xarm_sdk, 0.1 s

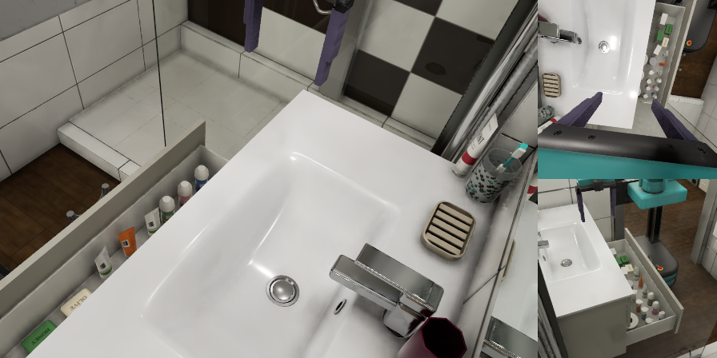R 605 -541 689, 0 0 -100, 0 100 0, 114. Camera 98 -784 1059, 59 27 -76, 54 -83 12
arm.set_servo_cartesian([605.4, -541.4, 689.3, -180.0, 0.0, 180.0])
arm.set_gripper_position(754)

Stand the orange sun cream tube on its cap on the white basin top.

arm.set_servo_cartesian([593.8, -508.6, 663.2, -180.0, 0.0, 180.0])
arm.set_gripper_position(588)
